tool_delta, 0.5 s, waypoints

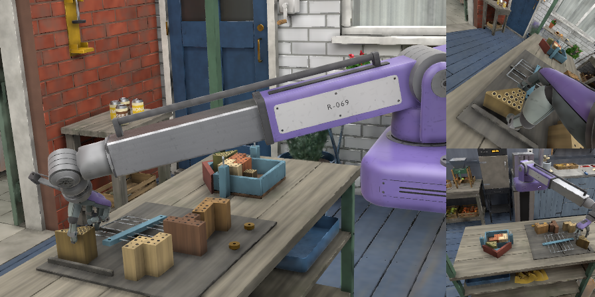R -354 589 1394, -18 98 7, 39 0 92, 63, tips 15 9 122, 24 87 123, 7 86 123, -9 31 79, -18 32 71. Base. Camera 674, -1 28 96, 100 5 0

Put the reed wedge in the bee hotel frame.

R500500500499501500489t500506500i500498500m500492500r500500499l500500500
